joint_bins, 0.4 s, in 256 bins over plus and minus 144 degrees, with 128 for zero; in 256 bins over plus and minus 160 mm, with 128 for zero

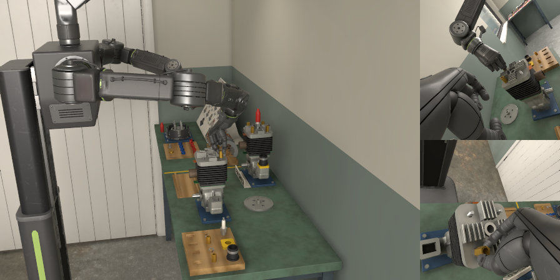R joints 88 17 -106 72 117 -69 -83, 513 -26 236, 15 -19 -97, -63 74 -24, 2, tips 13 28 104, 13 49 105, 6 36 60, -8 33 54, -18 33 49. L joints 79 80 -93 114 129 -37 -61, 447 228 313, 12 -29 -95, -35 88 -31, 18, tips 14 -18 90, 14 -60 91, 5 -36 62, -8 -34 55, -18 -32 50. Torso joints 856. Base. Camera 230 -1392 776, 17 93 -34, 98 -18 -2

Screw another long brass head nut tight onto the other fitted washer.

136 131 117 140 117 149 181 0 128 128 128 128 128 129 128 128 126 128 128 126 128 128 126 128 128 128 128 128 128 128 58 128 128 128 128 128 128 128 128 128 128 128 128 128 128 128 127 128 128 128
